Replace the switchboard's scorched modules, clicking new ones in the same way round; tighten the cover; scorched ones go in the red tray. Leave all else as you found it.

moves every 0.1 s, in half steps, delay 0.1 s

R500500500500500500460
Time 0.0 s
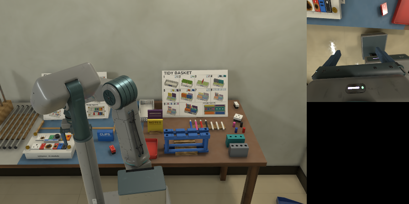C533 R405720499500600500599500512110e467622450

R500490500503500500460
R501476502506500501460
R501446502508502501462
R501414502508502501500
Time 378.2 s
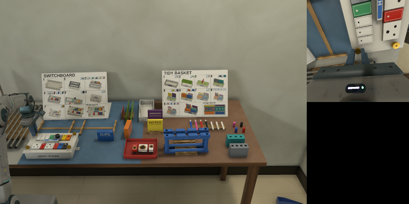C533 R322754561500600500472500404019e329664479

hold
hold
hold
R500500497500500500514
hold
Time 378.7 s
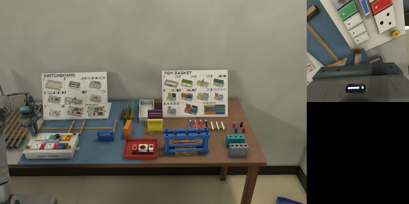C533 R322754561500600500459500409018e329664479

hold
hold
R500492500
R500478500
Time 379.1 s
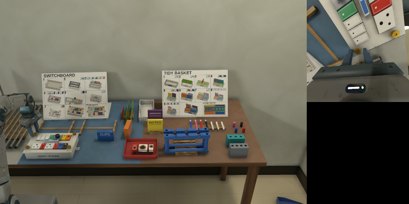C533 R322754561500600500459500409032e329664478

R500454500
R499424498
R499404498
R500396500
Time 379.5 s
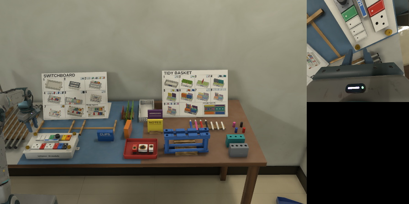C533 R322741561500600501459500409032e329661475

R502412499
R502438499
R499466498
R500486500
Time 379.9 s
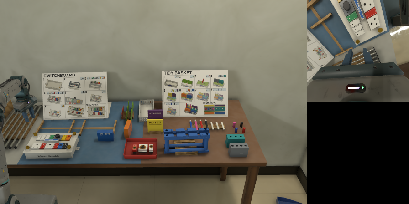C533 R322727561500600501459500409032e330660473

hold
hold
hold
hold
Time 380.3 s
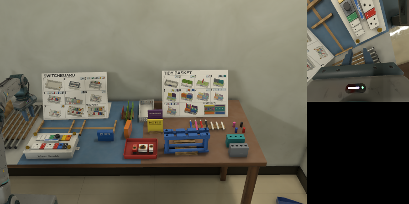C533 R322727561500600500459500409032e330660473

hold
hold
hold
hold
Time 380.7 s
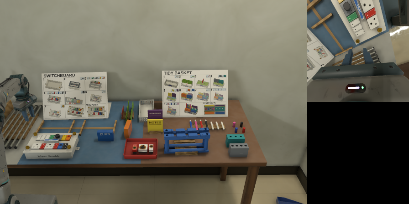C533 R322727561500600500459500409032e330660473

done
